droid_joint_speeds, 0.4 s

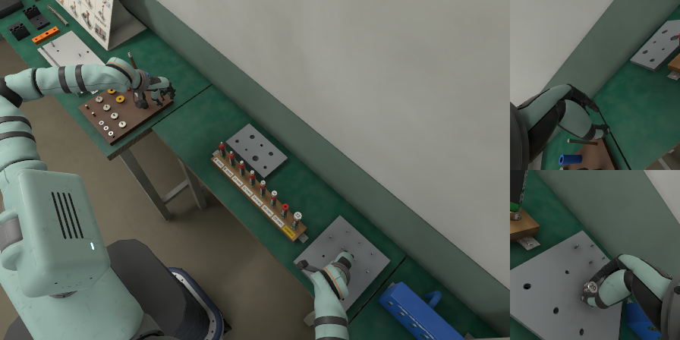R joints 57 81 -59 108 68 -58 72, 551 -334 835, 1 1 -100, 100 0 1, 10, tips 13 23 105, 13 54 106, 5 37 62. L joints 51 96 -38 114 92 -67 59, 520 377 952, 0 0 -100, -100 1 0, 17, tips 13 -19 104, 13 -60 106, 5 -37 62. Torso joints 188. Base. Camera 245 -326 1836, 31 33 -89, 72 -69 0

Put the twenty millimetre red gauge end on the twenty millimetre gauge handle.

[0.00, 0.00, 0.00, 0.00, 0.00, 0.00, 0.00, 1.00, 0.001, 0.015, -0.005, 0.003, -0.017, -0.007, 0.000, 0.000, -0.004, 0.00, 0.00, 0.00, 0.00, 0.00, 0.00, 0.00, 0.79, 0.000, 0.000, 0.000, 0.000, 0.000, 0.000, 0.000, 0.000, 0.000, 0.000, 0.000, 0.000, 0.000]
